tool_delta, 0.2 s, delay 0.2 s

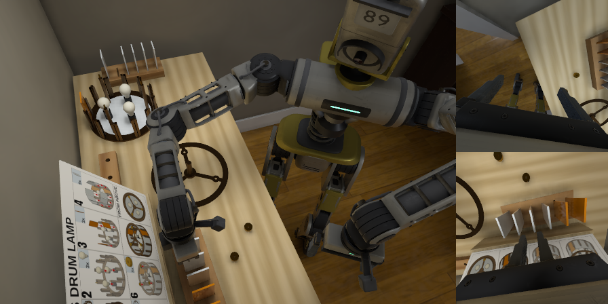R -79 774 256, 0 100 0, 37 0 -93, 22. L 276 722 222, 0 100 0, -96 0 27, 110. Base. Camera 969, 3 81 58, 100 -4 0

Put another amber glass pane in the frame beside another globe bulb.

R515580524500500501500 L500500500500500500500 B500500500
